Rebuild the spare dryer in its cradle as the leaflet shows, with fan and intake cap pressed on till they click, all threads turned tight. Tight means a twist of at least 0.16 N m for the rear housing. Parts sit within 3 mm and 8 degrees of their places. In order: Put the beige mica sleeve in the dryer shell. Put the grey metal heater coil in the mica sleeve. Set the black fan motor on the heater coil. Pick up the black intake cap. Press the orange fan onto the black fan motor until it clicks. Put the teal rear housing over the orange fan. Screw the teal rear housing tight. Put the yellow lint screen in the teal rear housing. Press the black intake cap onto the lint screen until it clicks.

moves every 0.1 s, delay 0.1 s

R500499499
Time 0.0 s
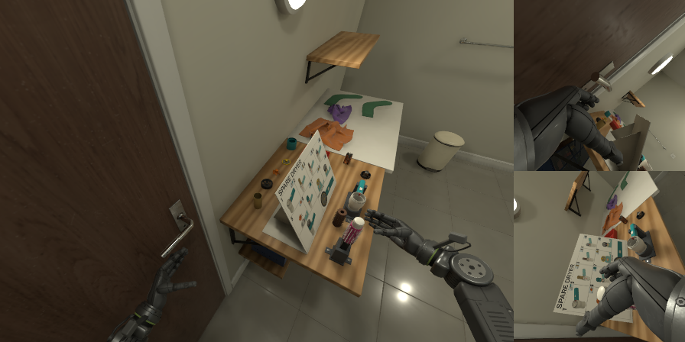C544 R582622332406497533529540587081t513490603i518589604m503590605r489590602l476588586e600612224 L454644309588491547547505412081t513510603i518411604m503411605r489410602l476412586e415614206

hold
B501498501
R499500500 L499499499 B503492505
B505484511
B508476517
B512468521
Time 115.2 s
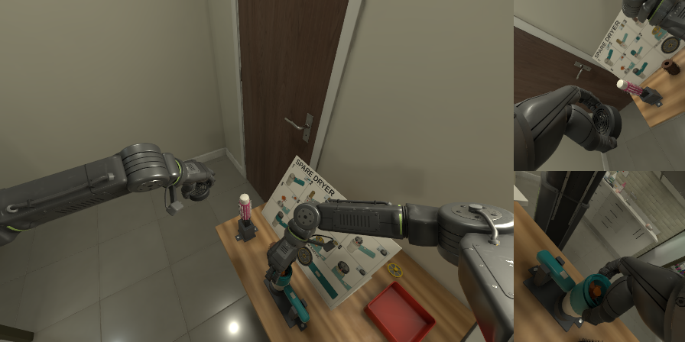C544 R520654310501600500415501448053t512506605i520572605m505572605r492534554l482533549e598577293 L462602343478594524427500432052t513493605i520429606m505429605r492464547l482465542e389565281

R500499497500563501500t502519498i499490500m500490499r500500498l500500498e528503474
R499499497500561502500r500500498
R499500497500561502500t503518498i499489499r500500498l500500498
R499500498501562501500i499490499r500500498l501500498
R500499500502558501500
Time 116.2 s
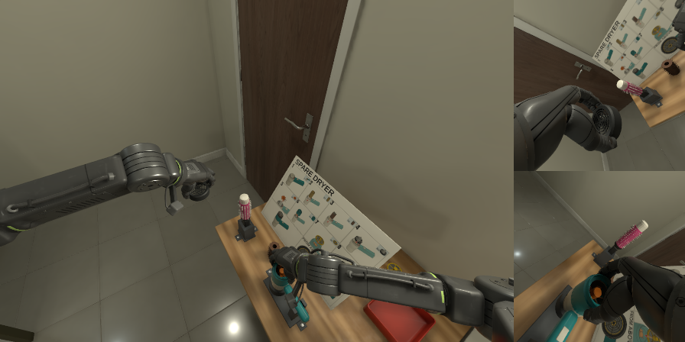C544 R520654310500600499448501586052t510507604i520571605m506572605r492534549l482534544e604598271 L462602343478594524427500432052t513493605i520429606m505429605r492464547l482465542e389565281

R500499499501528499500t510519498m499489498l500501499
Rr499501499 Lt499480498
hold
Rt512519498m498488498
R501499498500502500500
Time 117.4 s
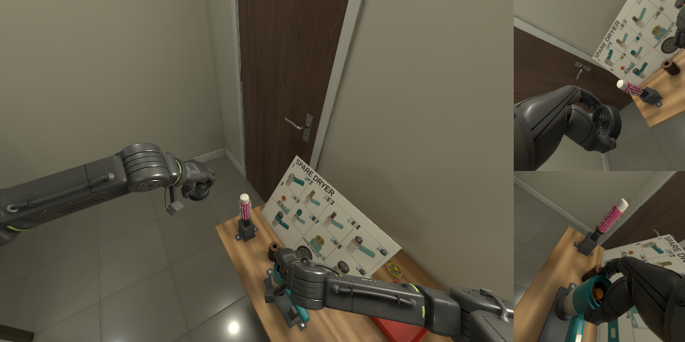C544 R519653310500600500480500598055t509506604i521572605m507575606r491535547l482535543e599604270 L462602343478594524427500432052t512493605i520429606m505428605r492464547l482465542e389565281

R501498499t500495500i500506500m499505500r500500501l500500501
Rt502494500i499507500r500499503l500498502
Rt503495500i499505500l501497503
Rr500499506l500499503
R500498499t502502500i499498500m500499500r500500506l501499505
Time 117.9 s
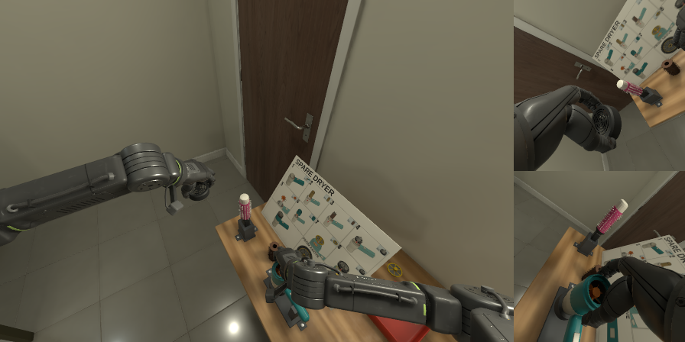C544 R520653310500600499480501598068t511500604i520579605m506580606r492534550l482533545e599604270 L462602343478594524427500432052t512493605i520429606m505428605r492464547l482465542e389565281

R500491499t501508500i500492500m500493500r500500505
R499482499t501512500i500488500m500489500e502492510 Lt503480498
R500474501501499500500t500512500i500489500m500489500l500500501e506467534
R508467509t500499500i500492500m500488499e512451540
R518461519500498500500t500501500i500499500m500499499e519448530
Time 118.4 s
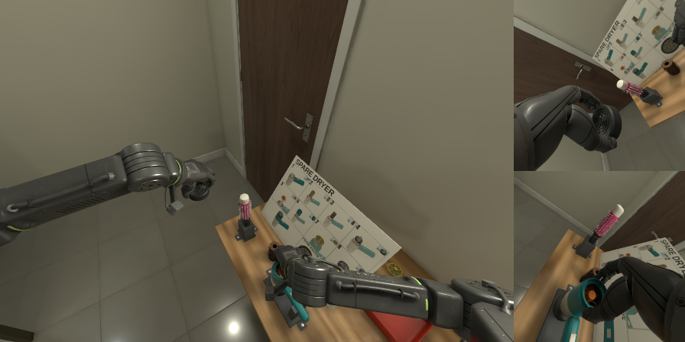C544 R519647310500600501479499598045t512510605i520568605m506569606r492534556l482532550e600595279 L462602343478594524427500432052t513494605i520429606m505429605r492464547l482465542e389565282

R527458528499498500500t501510499i500495500m499496499r500500498l500501499e524454512
R532459533499497500500t500502500i500497500m500498500r500499500l500501500e526459501
R535461536t500504500i500495500m500495500r500500501
R536464538500497500500t500504500i500496500m500496500r500500501l500500501
R537466540500497500500m500499500 Lt500480498
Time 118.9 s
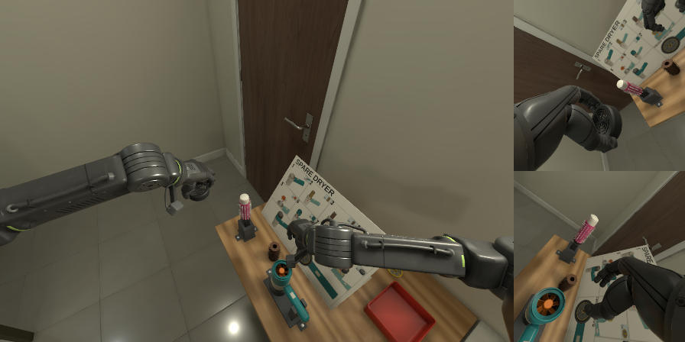C544 R531630323500600500476500597037t513513605i520562606m505563605r492533556l482533550e611577280 L462602343478594524427500432052t514494605i520429606m505429605r492464547l482465542e389565281

R539468541500497500500t501513498i499494499m500496499r500500498l500500498
R541471541501497500500t500502500i500499500m500499500r500500499l501500500
R542474540501497500500t500504499i500498499m500497499
R544478540501497500500t499496501i500503500m500500501r500500501l500500501
R546481539500497500500i500502500
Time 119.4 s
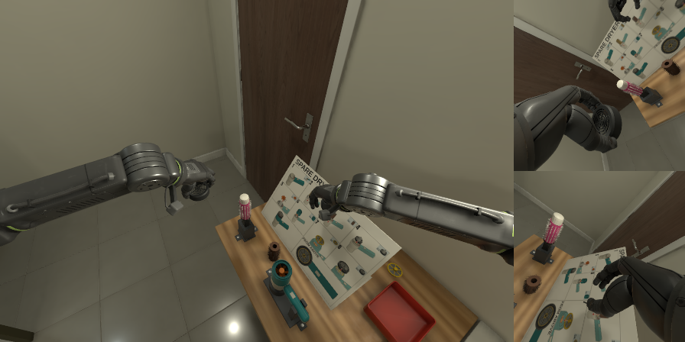C544 R548617342500600500471500596024t513522604i520558605m505560604r492534555l482533550e618567275 L462602343478594524427500432052t513494605i520429606m505429605r492464547l482465542e389565281

R548486538500497500500m500501501
R550492537501497500500
R553500533501497500500t500499500
R554508528501497500500
R554519520501497499500
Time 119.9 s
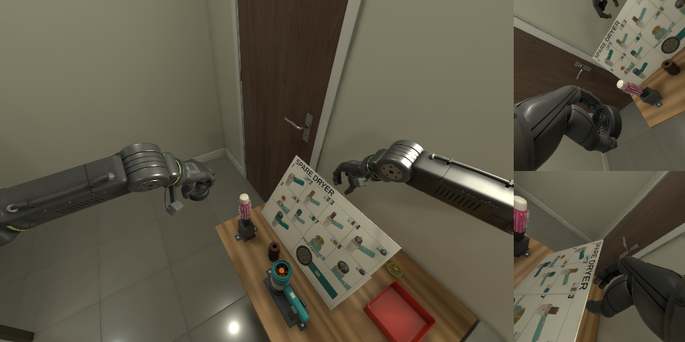C544 R570613358500600499466500594029t513519605i520560605m505560605r492534555l482533550e620564273 L462602343478594524427500432052t513494605i520429606m505429605r492464547l482465542e389565281

R552528513501498499500
R549537503501498499500
R545543494501498499500
R540547485501497499500
R535548479
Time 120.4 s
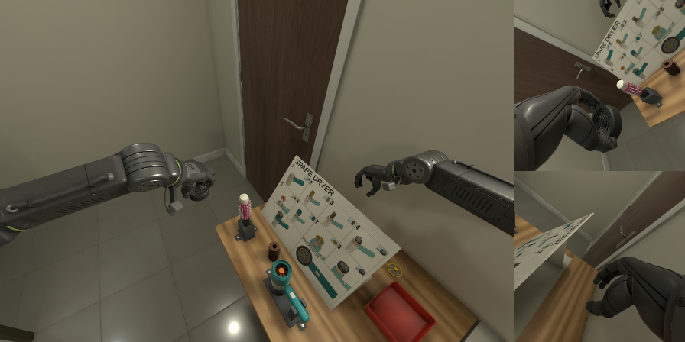C544 R592628362500600500463500593029t513519604i520560605m505560605r492534555l482533550e621568270 L462602343478594524427500432052t513494605i520429606m505429605r492464547l482465542e389565281

R531549474500498500500
R529548471500498500500
R527548468500497500500 Lt499480498
R526547465
R525546463500498500500
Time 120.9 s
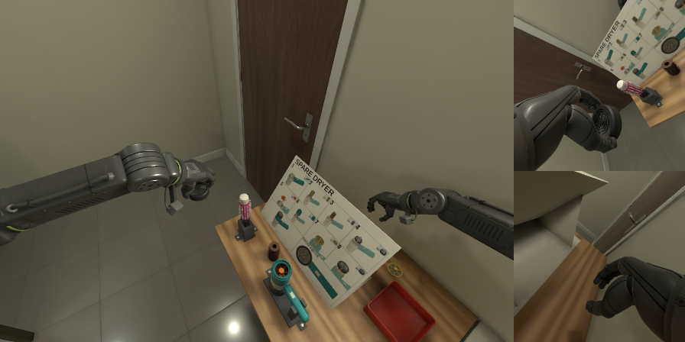C544 R605649350500600500459500591029t513519604i520560605m505560605r492534555l482533550e622574262 L462602343478594524427500432052t512493605i520429606m505429605r492464547l482465542e388565281

R524544461
R524542460500498499500
R524539460
R522533462500498499500e500513486 Lt502480498
R520528466
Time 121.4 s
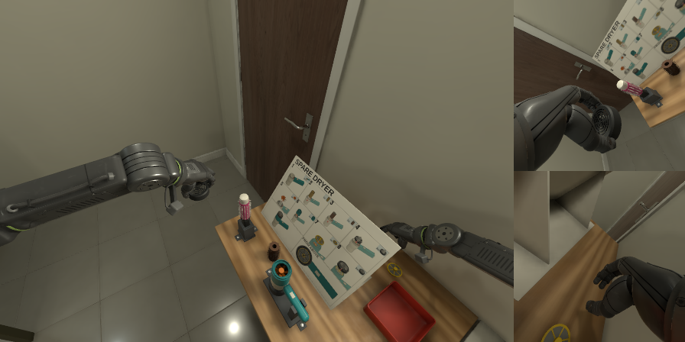C544 R616668334500600500457500590029t513519604i520560605m505560605r492534555l482533550e623580254 L462602343478594524427500432052t511493605i520429606m505428605r492464547l482465542e388565281

R517522472
R514518477500499500500
R509514485
R504510492
R501506496
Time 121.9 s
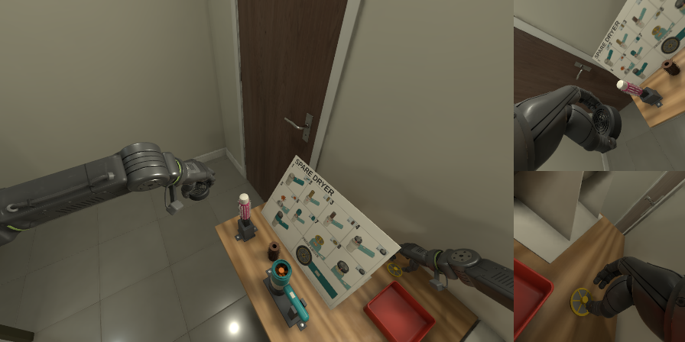C544 R622677324500600500455500589029t513519604i520560605m505560605r492534555l482533550e622584251 L462602343478594524427500432052t512493605i520429606m505429605r492464547l482465542e388565282

hold
R499500499
hold
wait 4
R499498500
Lt503480498
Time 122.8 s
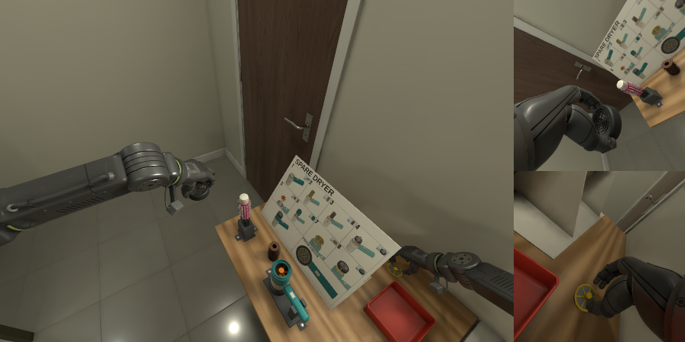C544 R623678324500600500455500589029t513519604i520560605m505560605r492534555l482533550e622585251 L462602343477594524427500432052t512493605i520429606m505429605r492464547l482465542e388565282

hold
hold
R499505497t500503500i500498500m500497500
R499510496i500499500m500498500
R499513497t501509499i500497500m500496499r500500499l501500499
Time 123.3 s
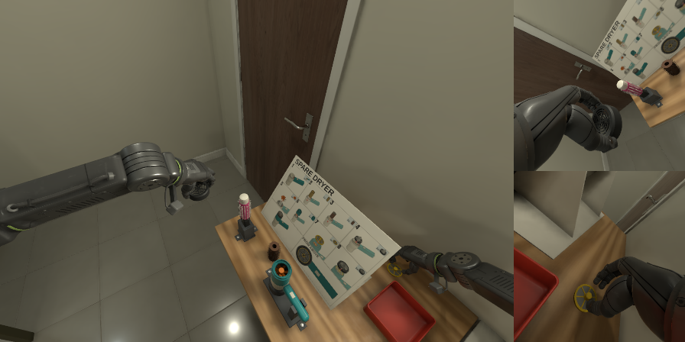C544 R622679324500600500455500589027t513520604i520559605m505559605r492534555l482533550e621585251 L462602343477594524427500432052t514494605i520429606m505429605r492464547l482465542e389565282

R500512498t500502500i500497500m500498500r500501500l501500500 Lt500480497
R499508499t500505499m500496499
Rt499498500i500499500m500499500r500500501
hold
hold
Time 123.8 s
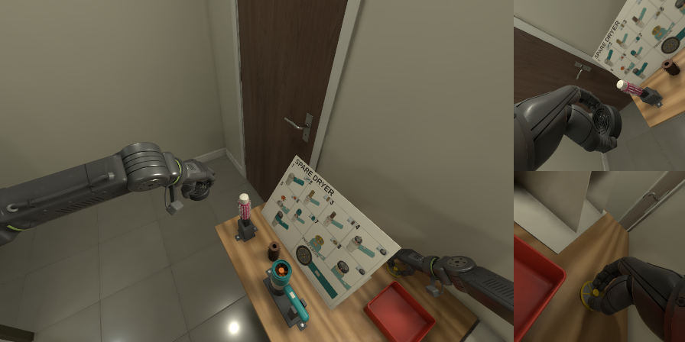C544 R622683323500600500455500589019t513524604i520556605m505555605r492534556l483533550e619589252 L462602343477594524427500432052t513493604i520429606m505429605r492464547l482465542e388565281

Rt500501500i500498500m500498500
Rt500504500i500496500m500496500
Ri500496500
Rt500503500i500496500m500496500
Rt500503500i500496500m500496500
Rt500503500i500496500m500496500
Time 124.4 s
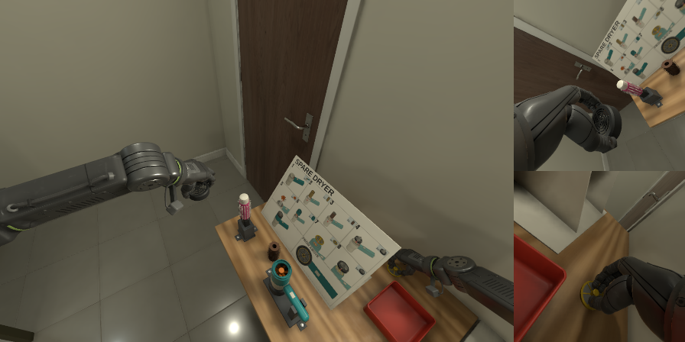C544 R622683323500600500455500589012t513527604i520552605m505551605r492534556l483533550e619589252 L462602343477594524427500432052t513493604i520429606m505429605r492464547l482465542e389565282

Rt500503500i500495500m500496500
Rt500504500i500495500m500495500
Rt500499500i500495500m500501500
Rt500502499i500499499m500499499
Rt501507497i499498498m500497498r500500498l500500499 Lt499480498
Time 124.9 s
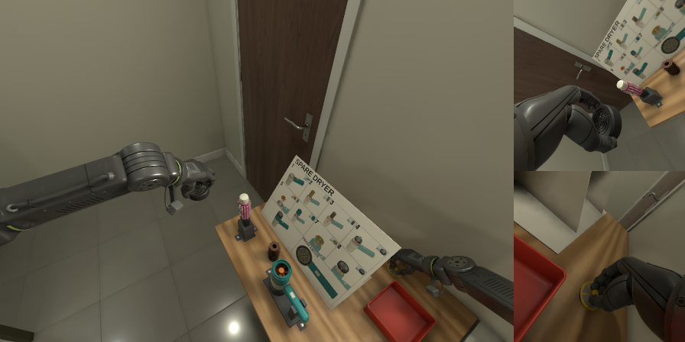C544 R622683323500600500455500589007t513528605i520547606m506548606r492534556l483533550e619589252 L462602343478594524427500432052t513493604i520429606m505429605r492464547l482465542e389565282

Rt501508498i499499499l500500498
R500498499t501506499m500498500r500500497
R499490499t500504499m499498499l500500498
R498481501500499500500r500500498l500500498
R494470507500497500500r500500498
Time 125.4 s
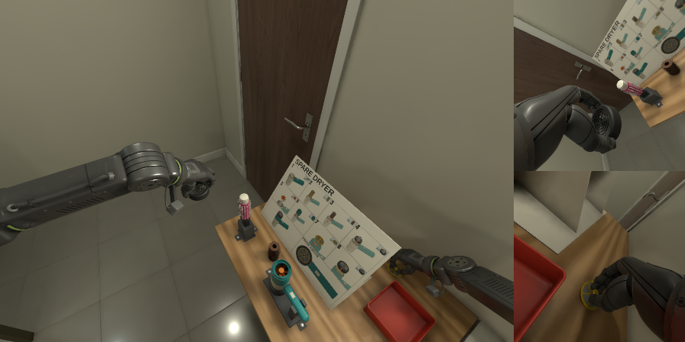C544 R622682323500600500455500589006t513529604i520547605m505548605r492534553l482533548e620587251 L462602343477594524427500432052t511494604i520429606m505429605r492464547l482465542e389565281

R489462514500496500500
R483454521500494500500
R479450525500492500500 Lt502480498
R476448527500491500500t500505499r500501499l500501499e506475511
R475447527500491501500t500506499i500497499m500497499e504478512
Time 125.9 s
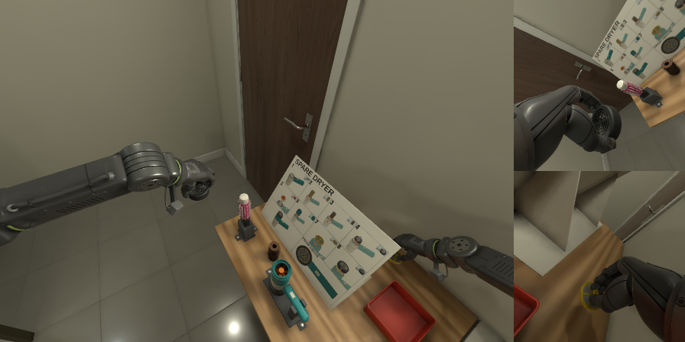C544 R618666330501600500449500586006t513529604i520547605m505548605r492533551l482533546e624578252 L462602343477594524427500432052t511494604i520429606m505429605r492464547l482465542e388565282

R473447527500491501500t500507498r500501498l500501498
R472447525500491501500i499496499m500496499
R471447524500490500500t501506499
R470447522500490500500r500501499
R468447520500490500500t501505499i500497499
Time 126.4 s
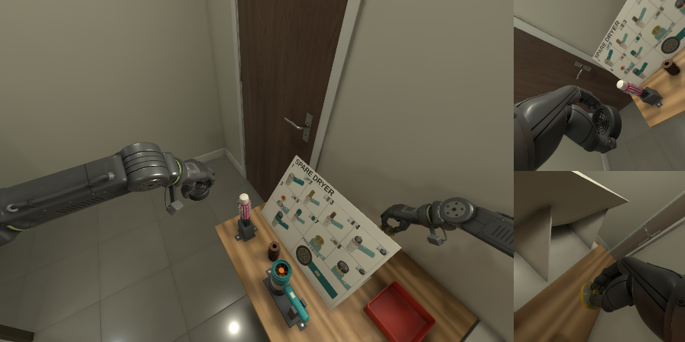C544 R605641343500600500436500577005t512529604i520547605m505547605r492535549l482535544e625569258 L462602343477594524427500432052t512494604i520429606m505429605r492464547l482465542e388565281

R466447517500490501500i500498499m500497499
R463448513500490501500t500505498r500500501l500500501
R460450508500490500500
R455454500500490500500t500506498i499497499m500497498
R451459492500490500500t500507498m500496498r499500500
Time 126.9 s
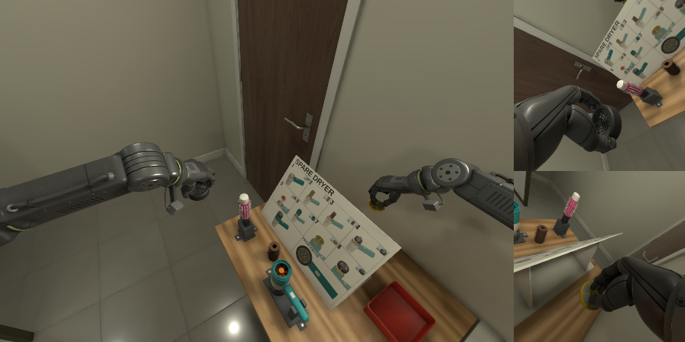C544 R589619349500600500426500567005t513529604i520547605m505547606r492535550l482535545e624566264 L462602343477594524427500432052t512494604i520429606m505429605r492464547l482465542e389565281

R448469483500491501500t500508498i499496499r499500499l500500499e499492506
R447479475500491501500
R447492468500491501500
R447503463500491501500
R448513462500491501500 Lt503480498
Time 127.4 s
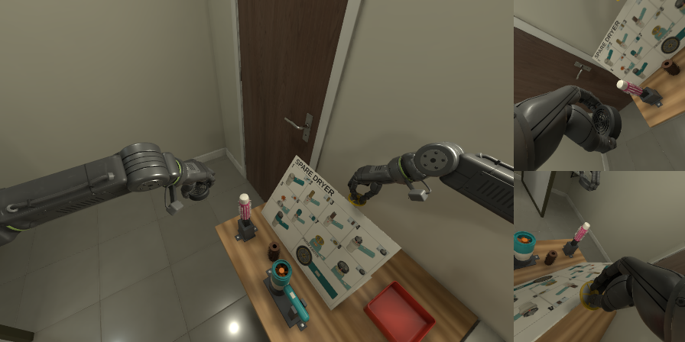C544 R567609340500600501417500556005t512529604i520546605m505547605r491535549l482535544e624564264 L462602343478594524427500432052t512494604i520429606m505429605r492464547l482465542e389565281

R450520462500492501500
R452525463499492501500
R453528464499492501500
R454531466499492500500
R454533468500493500500
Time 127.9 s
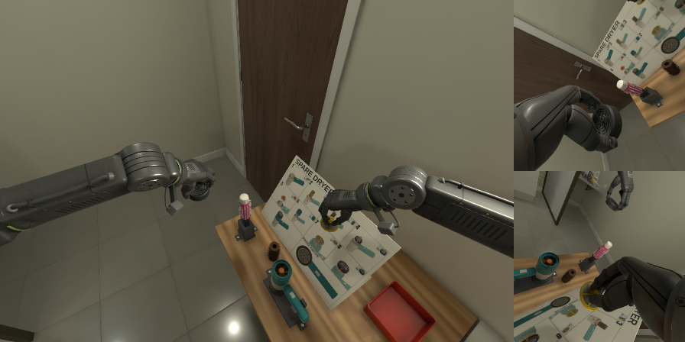C544 R546619325500600500411500545005t512529604i520546605m505547605r491535549l482535544e622570267 L462602343478594524427500432052t514494604i520429606m505429605r492464547l482465542e389565281

R455534470500494501500
R456535473500494501500e482526516 Lt500480498
R460533477500495501500
R464530481500495500500
R471525486
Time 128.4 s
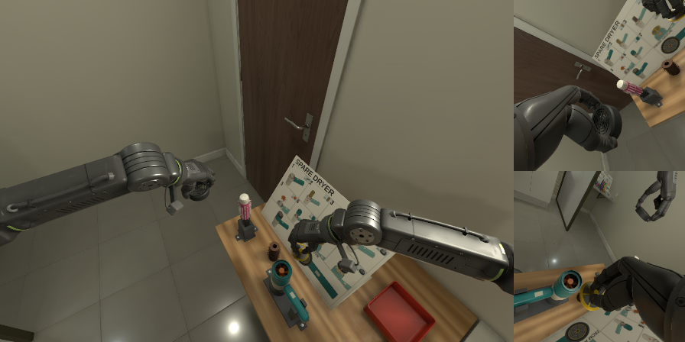C544 R527634313500600500407500537005t512529604i520546605m505547605r491535549l482535544e614581273 L462602343478594524427500432052t513494604i520429606m505429605r492464547l482465542e389565281

R477522489500497500500
R485517493
R492513495
R497508498
hold
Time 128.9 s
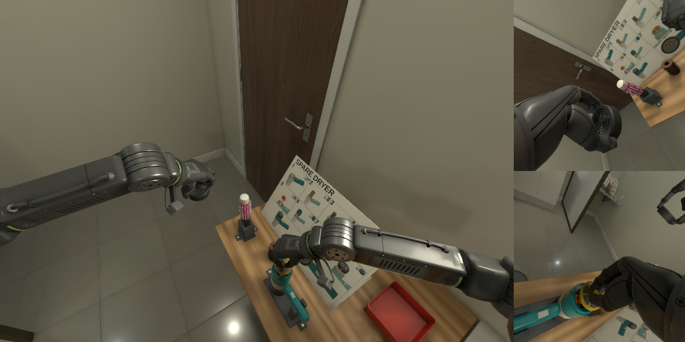C544 R520642310500600500406500534005t512529604i520546605m505547605r491535549l482535544e610587275 L462602343478594524427500432052t513494604i520429606m505429605r492464547l482465542e389565281

hold
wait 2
R500499498
R500500498501500501500 Lt499480498i500509500
R500501498
R500503498501500501500
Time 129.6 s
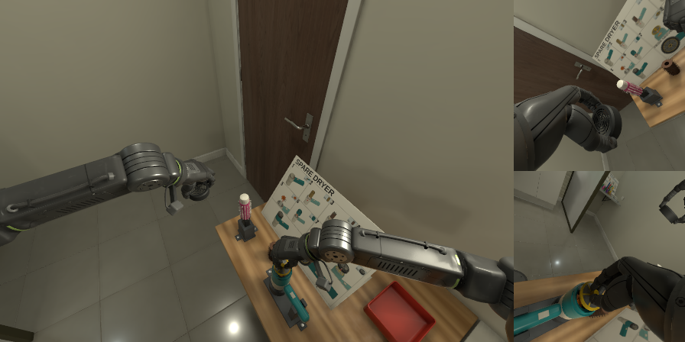C544 R519643310499600500406499534005t512529604i520546605m505547605r491535549l482535544e610588275 L462602343478594524427500432052t512493604i520429606m505429605r492464547l482465542e389565281

R501505499
R501507499
R500507499
R500507499 Lt502480497i499508499
R500506499
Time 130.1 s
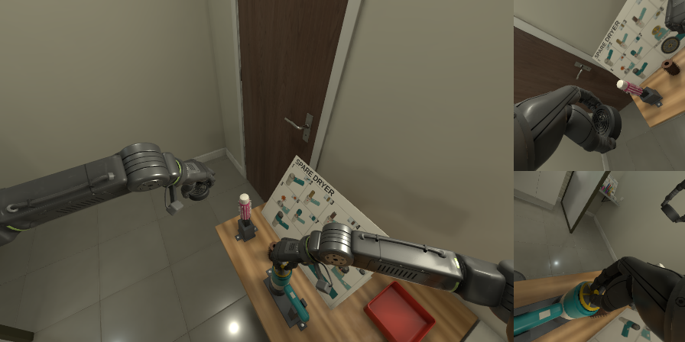C544 R519645310499600501406499534005t512529604i520546605m505547605r491535549l482535544e609588274 L462602343478594524427500432052t511494604i520429606m505429605r492464547l482465542e389565281

R500506499
R500506498
R500505499
Lt502480498
R500499499
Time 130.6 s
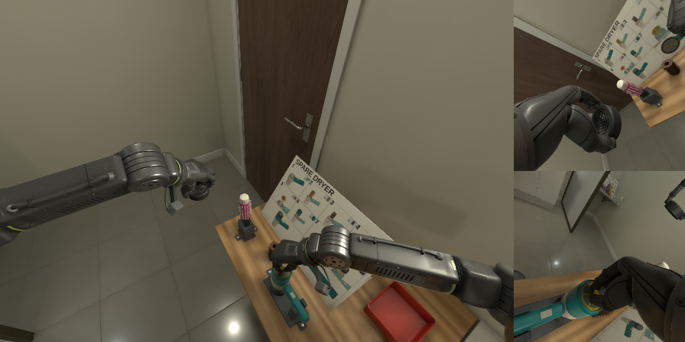C544 R519648310499600501406498534005t512529604i520546605m505547605r491535549l482535544e609589274 L462602343478594524427500432052t512493604i520429605m505428605r492464547l482465542e389565282

Rt502507498r500501499
hold
hold
hold
hold
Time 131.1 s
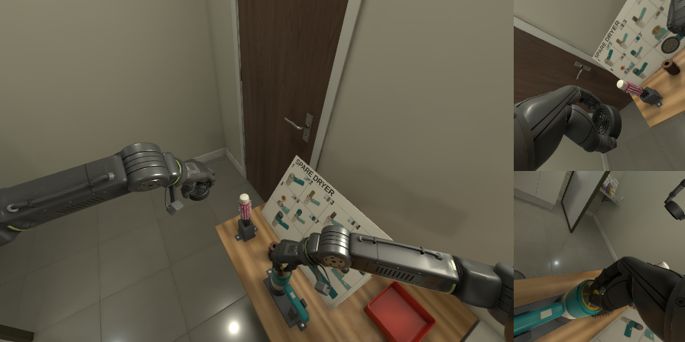C544 R519648310499600501406499534005t513529604i520546605m505547605r491536548l482535544e609589274 L462602343478594524427500432052t513493604i520429605m505429605r492464547l482465542e389565281

Rt500504499i500498499m500498499 Lt503472495i498513499m499514497
Rt499500500i500499500m500501500 Lt503469494i498515499m499516497
Rt500499500i500501500 Lt503467493i498516498m500517496
R500497499t500498500i500502500m500502500 L501500498i499517498m500517496
R501488501501501500500t500498500i500503500m500502500 L507503495500501500500
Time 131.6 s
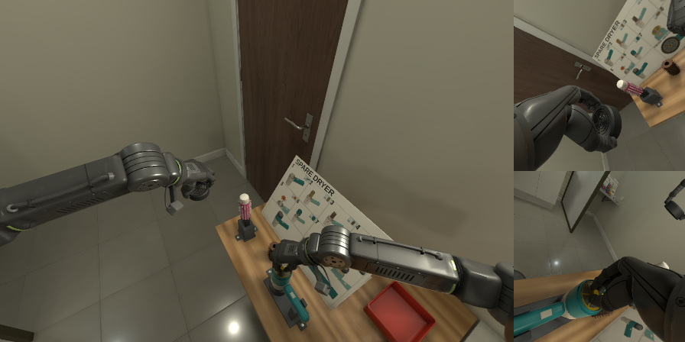C544 R519648310499600501406499534007t512528605i520547606m505548605r491536548l482535544e609589274 L462602343478594524427500432051t513493604i519429605m505429605r492464547l482465542e389565281

R504477504502502500500t500497500i500503500m500503500 L515508490500503500500i499516498
R510467513504505499500t500494500i500509500m500507500r500500501l500499502 L524513485500505500500
R517462521505508497500t500495500r501497503l500499503 L532518480500507499500
R522458529507511496500t500497500i500506500r500498504l500500503 L538522476499509499500
R525456532509513495500r500499502l500500502 L542527473499511499500
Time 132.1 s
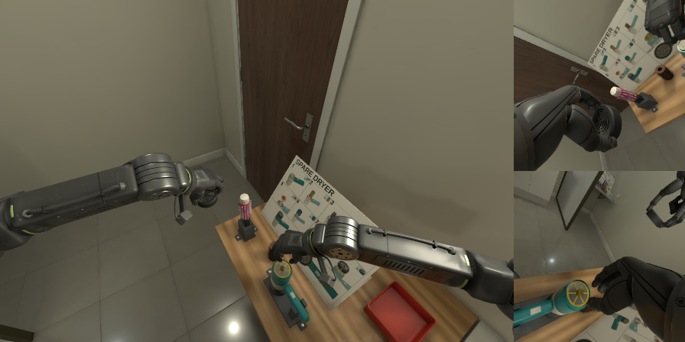C544 R522638314500600505408498539019t512523605i520555606m505555605r491535549l481534546e612585274 L469606339479594525424500435051t513493604i520429605m505429605r492464547l482465542e392568284

R525454534510514494500r500500502 L544529472499512499500
R524453535510514493500r500500502l500500501 L544530471499513499500
R523454535509514493500l501500501 L544530471499514499500
R522456534509514493500r500500502 L544531472499515499500t501467492e527521512
R520461531508512494500r500500502l501500501 L544530472499515499500
